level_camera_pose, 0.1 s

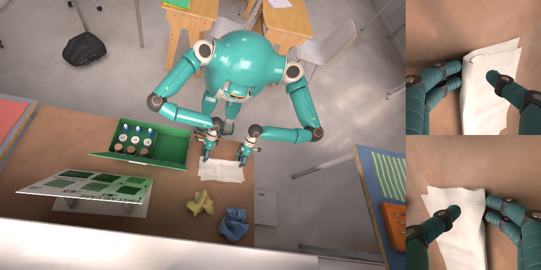R 197 997 350, -7 90 -43, 11 43 90, 31, tips 0 -25 146, 12 23 147, -12 23 147. L 407 996 329, -5 90 -43, -10 -43 -90, 31, tips 0 25 145, 12 -23 146, -12 -23 147. Base. Camera 1028, 17 89 43, 98 -18 0
R549749338493590457511543590031t500500500i500500500m500500500 L602749332495590457490457410031t500500500i500500500m500500500 B500500500

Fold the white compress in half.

R550746340493590458513543589040t500495500i500505500m500505500 L602745334494591459487458410040t500504500i500495500m500495499
